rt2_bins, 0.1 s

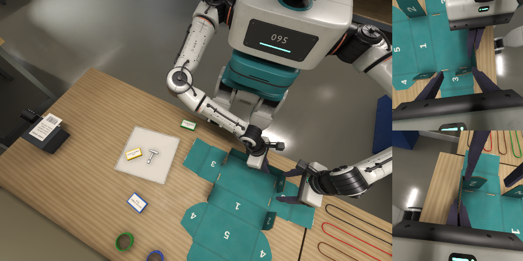R 414 173 19, 6 55 -83, 100 -8 2, 3. L 480 228 90, -2 -17 -98, -100 7 1, 90. Base. Camera 708 -65 809, -40 -13 -91, -37 93 3

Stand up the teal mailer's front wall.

0 128 128 128 128 128 128 255 137 127 133 128 128 128 76 128 128 128
